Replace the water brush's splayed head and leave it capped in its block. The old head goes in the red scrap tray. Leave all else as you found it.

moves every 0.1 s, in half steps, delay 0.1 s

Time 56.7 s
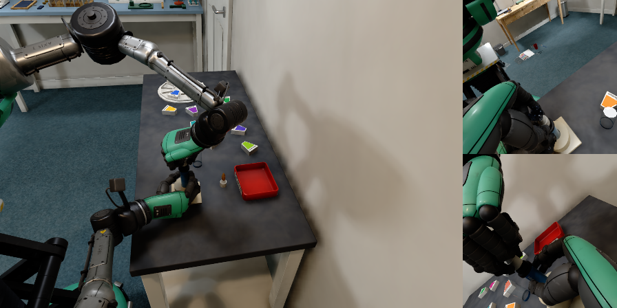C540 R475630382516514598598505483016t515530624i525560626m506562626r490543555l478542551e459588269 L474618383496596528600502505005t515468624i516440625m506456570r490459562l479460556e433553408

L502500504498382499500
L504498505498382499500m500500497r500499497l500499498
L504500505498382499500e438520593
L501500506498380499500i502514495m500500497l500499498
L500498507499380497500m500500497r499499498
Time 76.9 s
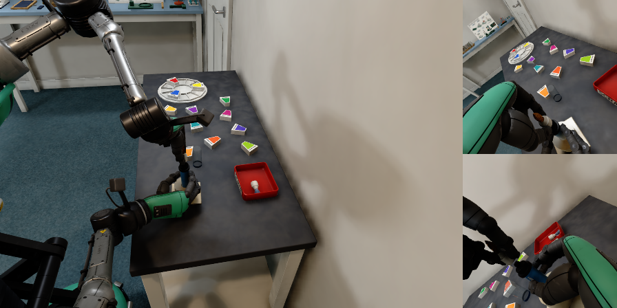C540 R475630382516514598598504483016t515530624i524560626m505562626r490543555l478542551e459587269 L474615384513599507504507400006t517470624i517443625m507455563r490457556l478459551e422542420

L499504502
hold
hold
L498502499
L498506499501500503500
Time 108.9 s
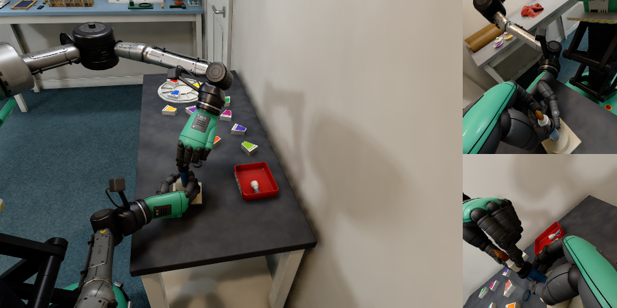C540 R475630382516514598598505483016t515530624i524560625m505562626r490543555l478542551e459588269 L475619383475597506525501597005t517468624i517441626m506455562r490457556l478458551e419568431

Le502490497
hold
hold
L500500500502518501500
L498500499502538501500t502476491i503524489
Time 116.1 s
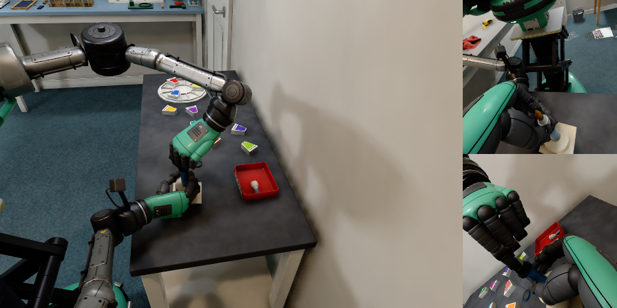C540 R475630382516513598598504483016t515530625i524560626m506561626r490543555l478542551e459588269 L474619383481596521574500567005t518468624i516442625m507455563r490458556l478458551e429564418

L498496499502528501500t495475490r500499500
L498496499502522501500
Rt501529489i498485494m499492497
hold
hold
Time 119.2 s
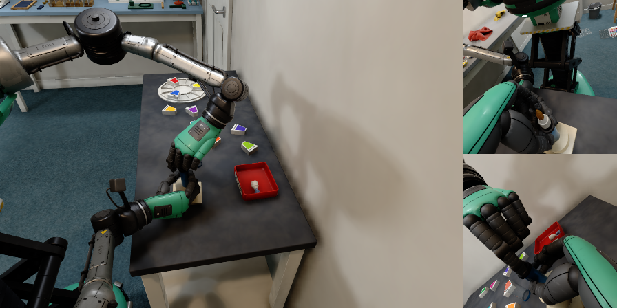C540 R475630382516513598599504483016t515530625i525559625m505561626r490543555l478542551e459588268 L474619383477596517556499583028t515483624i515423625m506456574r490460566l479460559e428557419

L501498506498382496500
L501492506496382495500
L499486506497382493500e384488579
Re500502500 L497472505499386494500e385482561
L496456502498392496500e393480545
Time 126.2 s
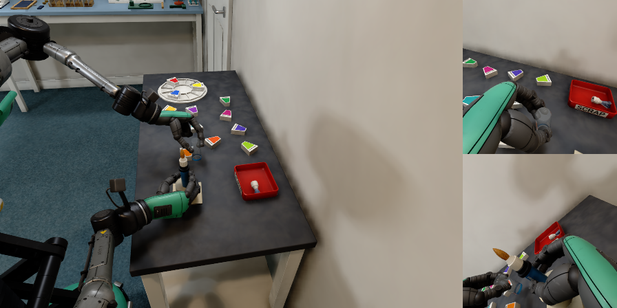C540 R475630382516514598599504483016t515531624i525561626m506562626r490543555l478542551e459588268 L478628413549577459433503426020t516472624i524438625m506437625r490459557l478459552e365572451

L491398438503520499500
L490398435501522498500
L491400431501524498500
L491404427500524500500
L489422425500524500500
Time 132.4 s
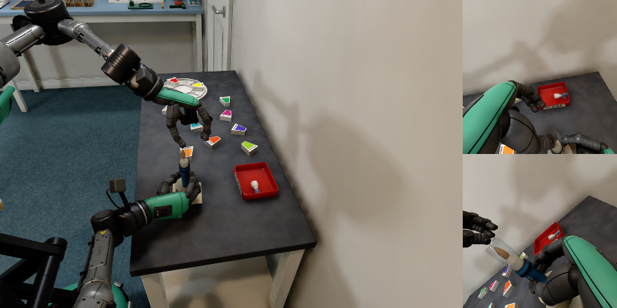C540 R475630382516514598598504483016t516531624i525561626m507562626r490543555l478542551e459588268 L480604388521594471412505452043t522481623i523423626m507423625r490460566l479461559e386559449

L502530501t487505501
L502518501t486506501
L500506500t485506501
L493494496t486505501
L486488492
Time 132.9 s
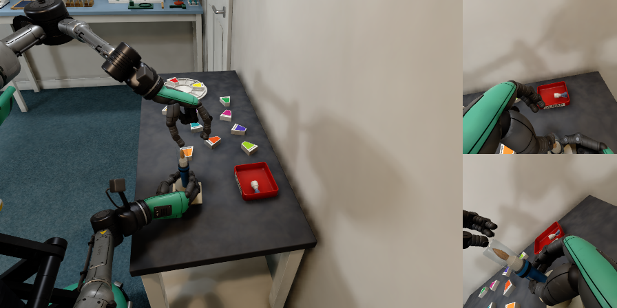C540 R475630382516514598599504483016t515530624i525560626m507562626r490543555l478542551e459588268 L480604388520594471412504452045t515483624i523423626m507423625r490460566l479461559e386559449

L474490484t494504500
L468498480t503500500
L472516485t508498500
L485532493t508497500e494504501
Rt504526490 L497536498e500502500
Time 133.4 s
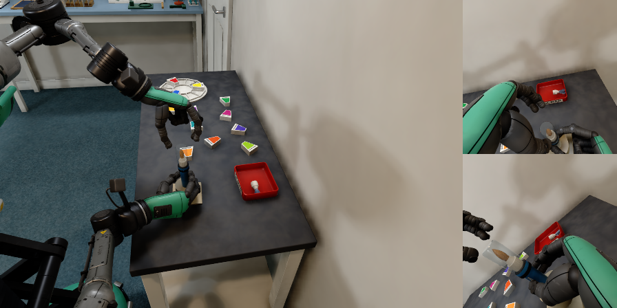C540 R475630382516514598599504483016t515530624i525560626m507562625r490543555l478542551e459588268 L474603384521594473412505452048t510486625i523423626m507423625r490460566l479461559e384560449

L500532500
L500520500
hold
L500500500
hold
L500500500500498500500t501497500i500503500m500502501
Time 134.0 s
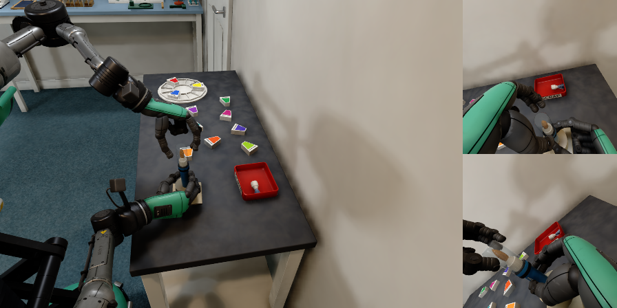C540 R475630382516514598599504483016t515530624i525560626m507562625r490543555l478542551e459588268 L474610384521594473412505452046t514484625i523423626m507423625r490460566l479461559e384561449

L497500501499496497500t501495500i500506500m500505501
L497498501499496494500t500495500i500506500m500505500
L497498501499496497500t500495500i500506500m500506500
Lt500495500i500506500m500506500
Lt500495500i500506500m500506500
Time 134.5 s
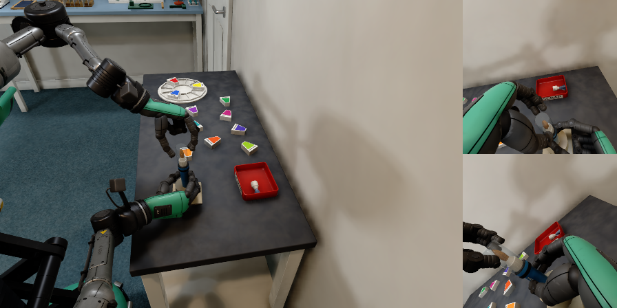C540 R475630382516514598599504483016t515530624i525560626m507562625r490543555l478542551e459588268 L474610384523593473414507449033t515478625i523431626m507430626r490460566l479461559e384561449

Lt500495500i500506500m500506500
Lt500495500i500506500m500506500
Lt500499500i500506500m500506500
Lt500498499i500503499m500502499
Lt501489497i499505498m499504498r500500499l500500499
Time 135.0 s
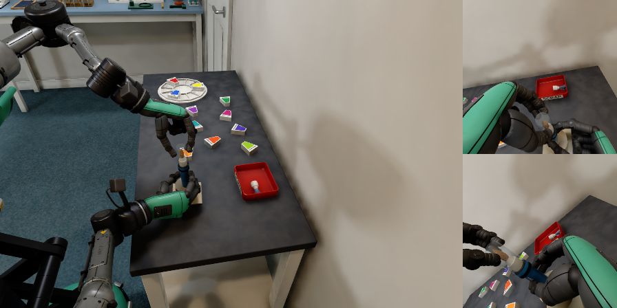C540 R475630382516514598599504483016t515530624i525560626m507562625r490543555l478542551e459588268 L474610384523593473414507449022t515475625i524438626m507438626r490460566l479461559e384561449

Lt502480495i499507497m499506497r500500497l500500497
Lt502477493i498510497m499509496
Rt505526490i496482492m498489495 L498496499r500500497l501500497
L498492499i498512497m500510496r500500497
L500492500i498512496l501499498
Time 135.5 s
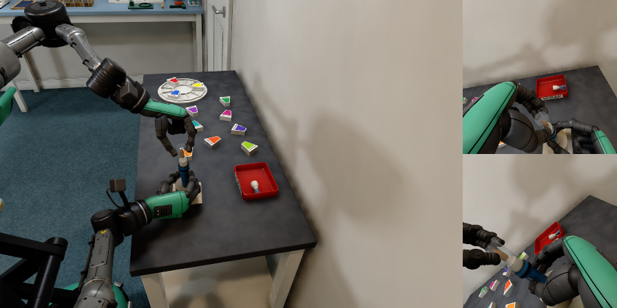C540 R475630382516514598599504483016t516530624i524560626m506562625r490543555l478542551e459588268 L474610384523593473414506449019t515472624i524438626m506438625r490460562l479461556e384561449

Lr500500497l500500498
Rm500490496
Lr500499497l500500498
Rt503520494i497487495m500493497 Lt502484496i499509497m500507497
R501502498500498500500t501507498i499495498m500497499 L500500500t501495499i500503499m500503499r500500501l501500500
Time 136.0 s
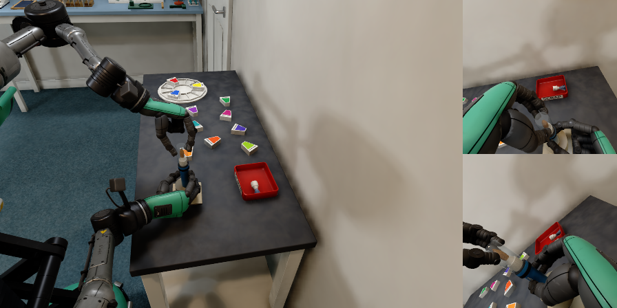C540 R475630382516513598599504483016t516530624i524560625m505562625r490543555l478542551e459588268 L474609384523593473414507449019t515472624i524438626m506438626r490460558l479460553e384561449

Rt500499500i500501500m499500500 L500504500t500501500i500499500m500499500l500500501
Rt500499500m500501500 Lt500501500i499499500
R498502499500498500500t500499500i500502500m500502500 L497502501t500501500i499498500m500498500
Rt500499500i500502500m500503500 Lt500502500i500498500m500498500
R499498497t500495500i500507500m500506500r500499502l500499501 L498498499t500505500i500493500m500493500r500500501l500500501
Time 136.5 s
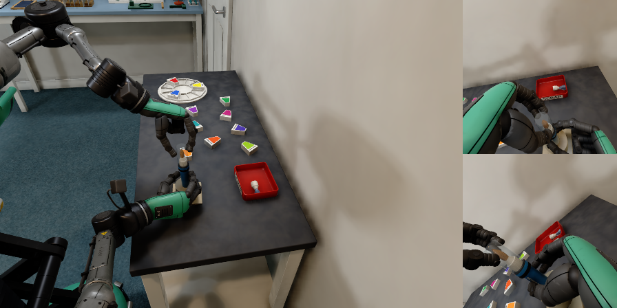C540 R475631382514513598599504485021t515527624i524562626m505564626r490543555l478542551e459588268 L474610384523593473414507449024t515475625i523436626m506436626r490460560l478460554e384561449

R497496486500502500500t500491500i500512500m500510500r500497503l501497503 L496484502t500509499i500488499m500489499r500500503l501501502
R494492468497504501500t500487500i500515500m501514500r500500505l501497504 L493464507t500513499i500485499m500485499r500500504l501502503
R488486443496504500500t500484500i500516500m501516500r500499504l501499505 L488436519t500515500i500484500m500484500
R484474422493502500500t500489500i500512500m501512500r500500506 L483416532t500509500i500490500r500499503l500500502
R480456410484500499500l500500502 L478410555r500500502
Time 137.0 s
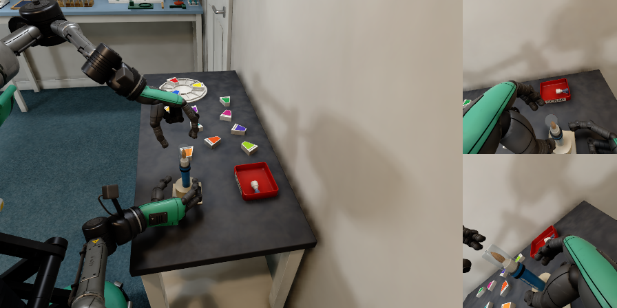C540 R473629374516516597598504483057t515511625i524582626m506582626r490541561l478539556e459586263 L472600387523593473414507449060t514491624i524416626m507416625r490460564l479462557e381561450

R476438413476498501500r500500504l500500502 L476418577r500500502l500500501
R476420436468498502500e491382443 L477446594l500500501
R478414463468498502500l501500502e490352482 L480474598
R486428484477498500500e487364506 L486494580l500499501
R493452496487498502500e485406509 L490500555
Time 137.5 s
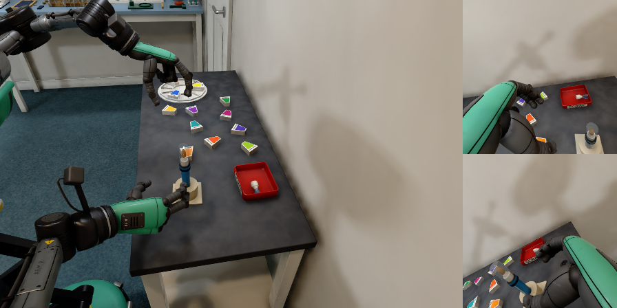C540 R468612357515537592599501483064t515507624i524586626m506586626r490540566l479539559e457562247 L466586408523593473414507449064t514493624i524414625m507414625r490460566l479462559e364566451

R500476500e491452511 L496502526
R501490498498500499500
hold
hold
R501498503
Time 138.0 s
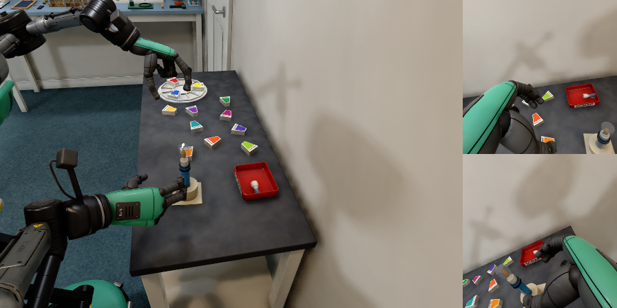C540 R467608356515540590599500484064t515507624i524586626m506586626r490540566l479539559e455549248 L466586413523593473414507449064t514493624i524414625m507414625r490460566l479461559e359568451

hold
hold
hold
hold
hold
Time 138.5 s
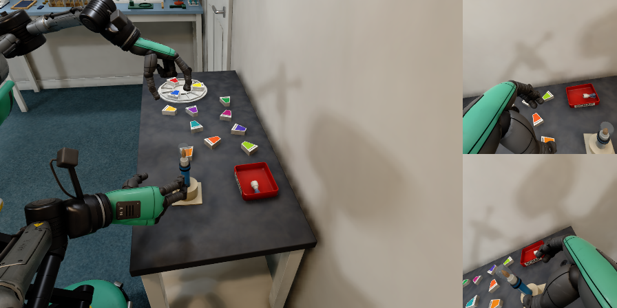C540 R467608357515540590599500484064t515507624i524586626m506586626r490540566l479539559e455549249 L466586413523593473414507449064t514493624i524414625m507414625r490460566l479461559e360568451

hold
hold
hold
hold
hold
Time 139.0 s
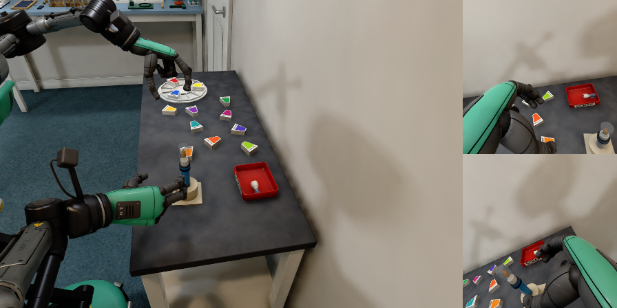C540 R467608357515540590599500484064t515507624i524586626m506586626r490540566l479539559e455549249 L466586413523593473414507449064t514493624i524414625m507414625r490460566l479461559e360568451

hold
hold
hold
hold
hold
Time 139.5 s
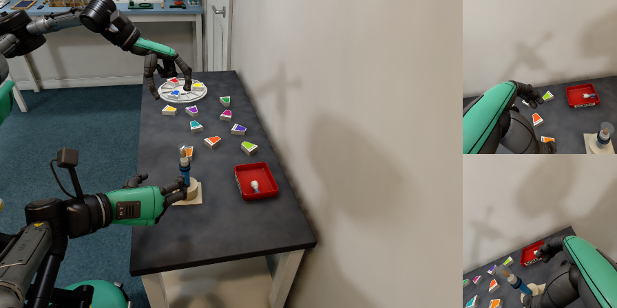C540 R467608357515540590599500484064t515507624i524586626m506586626r490540566l479539559e455549249 L466586413523593473414507449064t514493624i524414625m507414625r490460566l479461559e360568451

done
